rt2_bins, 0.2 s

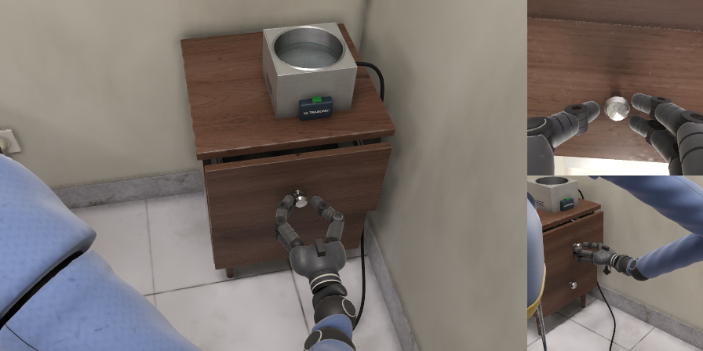R 643 -321 468, 71 70 -1, -70 71 -1, 38, tips 0 -31 177, 15 30 178, -15 30 178. Camera -13 -664 1395, 55 37 -75, 57 -82 1

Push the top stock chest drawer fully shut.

0 133 132 128 128 128 128 191 128 128 128 128 128 128 128 128 128
